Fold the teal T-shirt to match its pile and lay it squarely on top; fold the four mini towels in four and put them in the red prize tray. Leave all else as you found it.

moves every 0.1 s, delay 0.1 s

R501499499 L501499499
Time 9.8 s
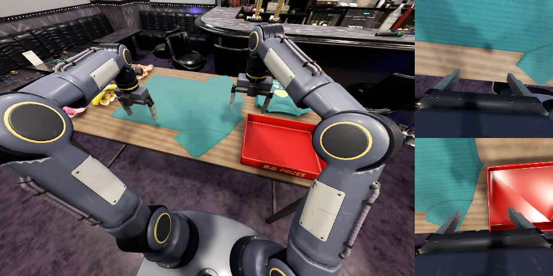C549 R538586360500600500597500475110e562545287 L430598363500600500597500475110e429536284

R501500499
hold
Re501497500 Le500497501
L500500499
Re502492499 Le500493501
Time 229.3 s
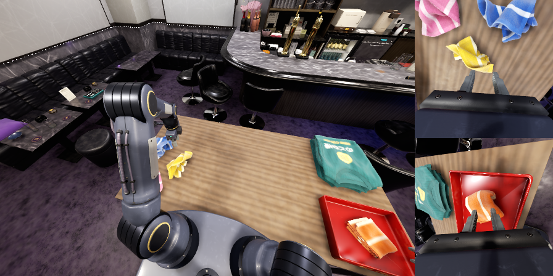C549 R698676250509586549491550414030e621613190 L453659376500600500506500600040e455548317

R493499508494493496500
R492499509493491495500
R491499511492490494500
R491500511492490494500
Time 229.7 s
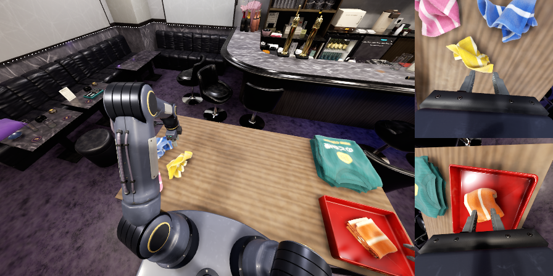C549 R696676253509589544501544410030e622610191 L453659376500600500506500600040e454548317

R491499511492491494500
R491499511492491495500
R491499510492490495500
R492499509492490494500
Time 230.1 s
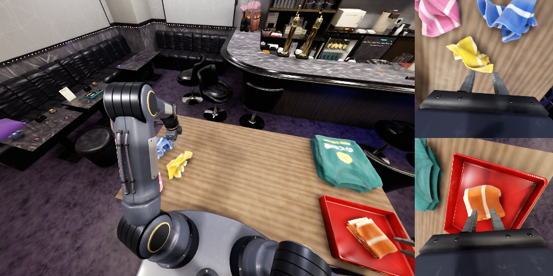C549 R693676258511593534517532407030e623606193 L453659376500600500506500600040e455548317

R492499509492490494500
R492499509492491494500
R492499509492491495500
R493499509491490495500
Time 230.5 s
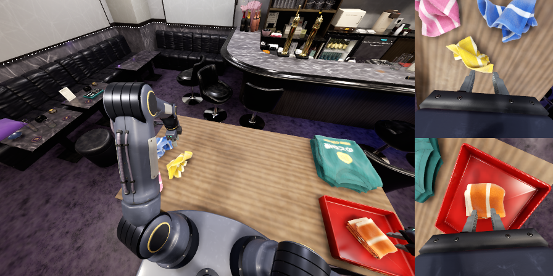C549 R689676262516596524533518407030e625601197 L453659376500600500506500600040e455548317

R493499509492490494500
R493499509492490494503
R493498507492491495500
R493499508492490496500
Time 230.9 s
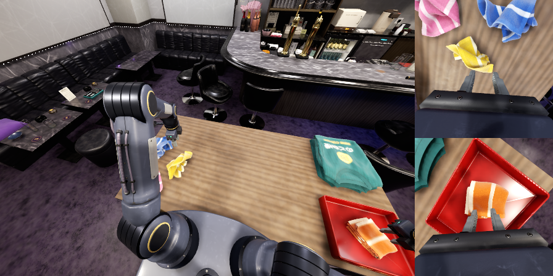C549 R687676265520597516545506411030e626598199 L453659376500600500506500600040e454548317

R493501507492490498500
R492502508492489500500
R493504507492489501500
R493506507492488501500
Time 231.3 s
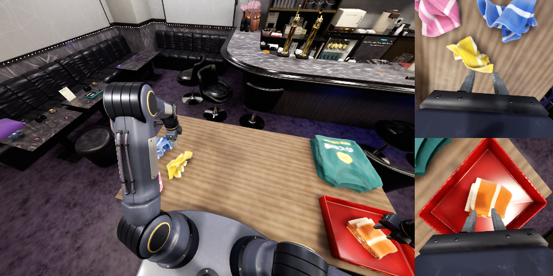C549 R685677269521597508558494419033e628595204 L453659376500600500506500600040e455548317

R493509507492488501500
R493510507493489501500
R493511506493489501500
R493512506492489501500
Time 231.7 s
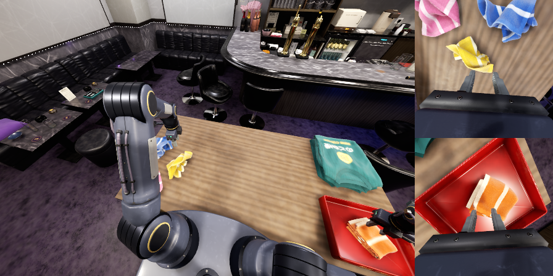C549 R682681272519598501571487430033e630597210 L453659376500600500506500600040e454548317

R493513506492489501500
R494513506492489501500
R494511504494491501500e504501514
R495507502496494500500e503497513
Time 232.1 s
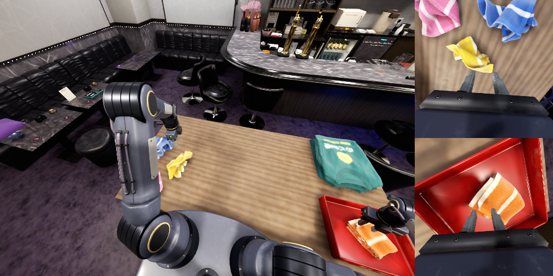C549 R680686275518598492581481444033e633599216 L453659376500600500506500600040e454548317

R497503500e501496507
R498500500499499499500
hold
R499498500500500500500
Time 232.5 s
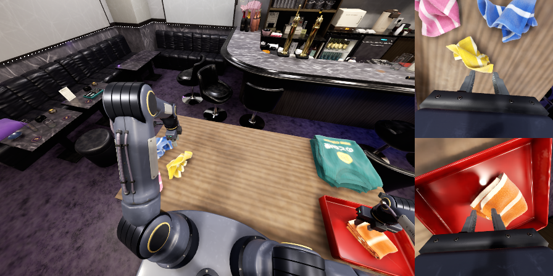C549 R679689275518598489584479450033e633598219 L453659375500600500506500600040e454548317

hold
hold
R499499499
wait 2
R499499499500500500491e501507498
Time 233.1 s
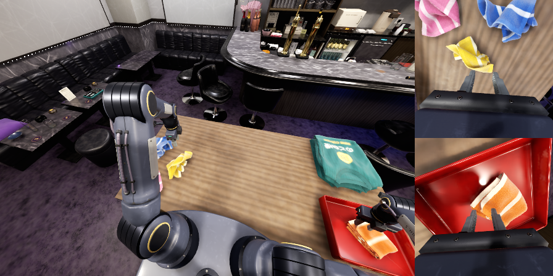C549 R679688275518598489584479450033e633598220 L453659376500600500506500600040e454548317

R500499499500500500483e501514494
Re501513495
R500499498500500499475
hold
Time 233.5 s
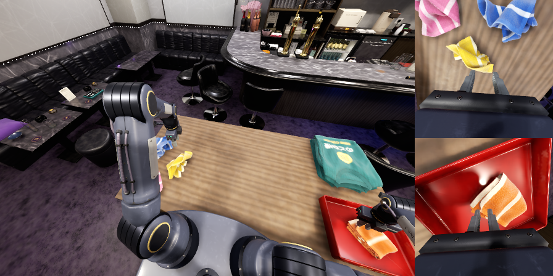C549 R679689275518598489584479450009e634602218 L453659376500600500506500600040e454548317

R500498498e500504498
R500498498500501500500e500501500
R500499498e500497502
R500499499e500501500
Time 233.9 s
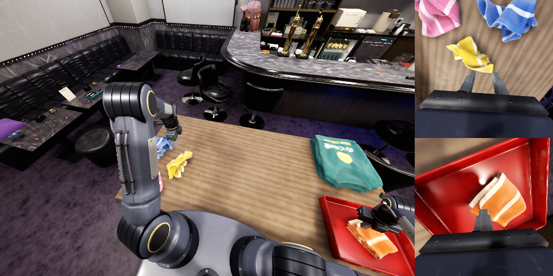C549 R680688275519598489583478449000e633602217 L453659376500600500506500600040e454548317

R501499499e500511495
R500499499500500499500e500511495
R500499499
hold
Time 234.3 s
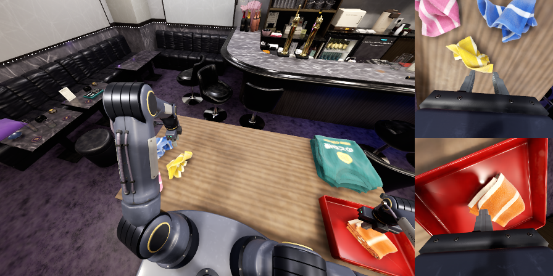C549 R680688275519598489583478449000e633605216 L453659376500600500506500600040e454548317

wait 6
R498499500500501500533
R498499500501503500500
R497499501501505500500
R497499501501506500500
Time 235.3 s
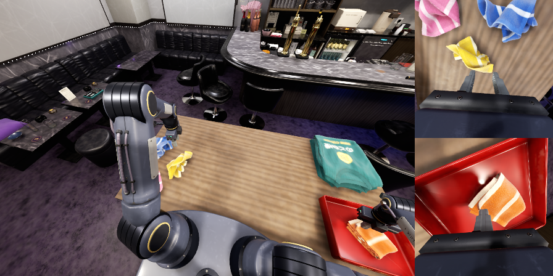C549 R680689275519598489582478448000e634605216 L453659376500600500506500600040e454548317

R497500501501506500500
R498500500501507500500
R498500500501507501500
R498501500501507501500
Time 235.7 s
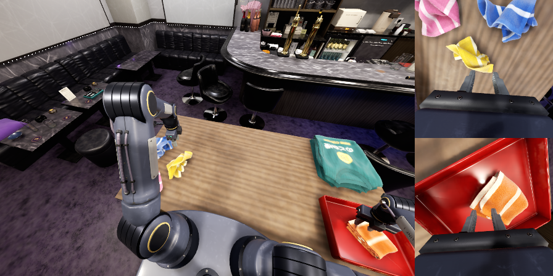C549 R679689275518598489577479440033e634605217 L453659376500600500506500600040e454548317

R498503500500506500500
R498506500500506500500
R499509500500506501500
R499511499501505501500
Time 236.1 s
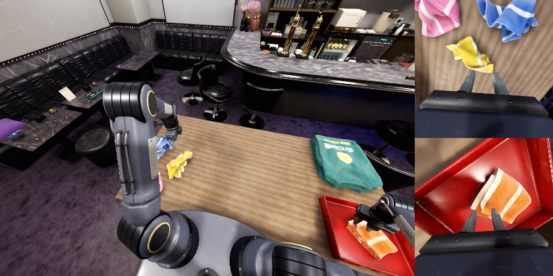C549 R679690275516598487572480433033e634606218 L453659376500600500506500600040e454548317

R499512499501504500500
R499512499500504500500
R499510499
R499506499500502500500
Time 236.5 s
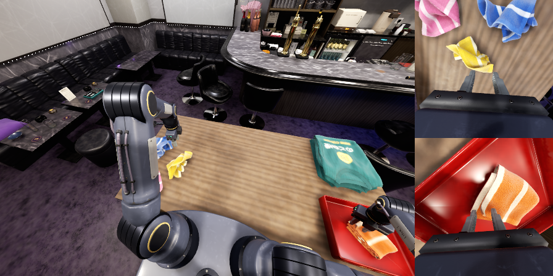C549 R679696275514598487567481428033e635610219 L453659376500600500506500600040e454548317

R499503499
hold
hold
hold
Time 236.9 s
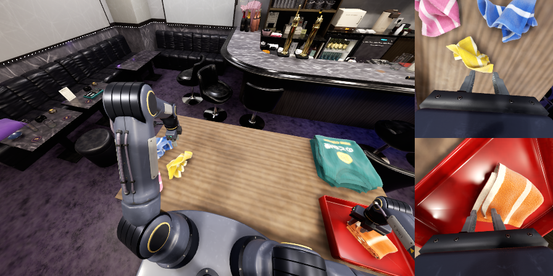C549 R679698275514598487566481427033e635611220 L453659375500600500506500600040e454548317

R500499499500500500490
R500499499500500500490
R500499499500500500490
R500498498
R501498497500500500490
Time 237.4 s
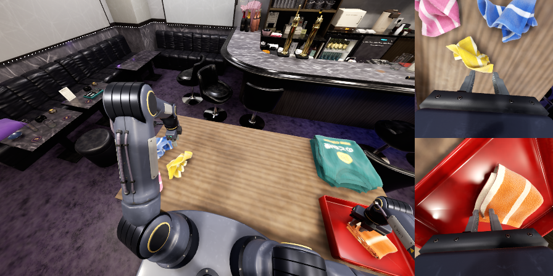C549 R679698275514598487566481427023e635611220 L453659376500600500506500600040e454548317

R502499497500500500490
R501499497500500500493
R500499498500500500493
hold
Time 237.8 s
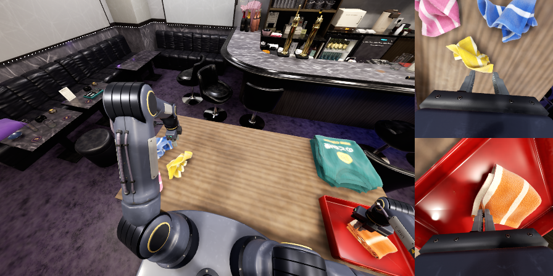C549 R680698274513598487566481427004e635611220 L453659375500600500506500600040e454548317

R500499499
hold
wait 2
R499495500501501500500
R499490500
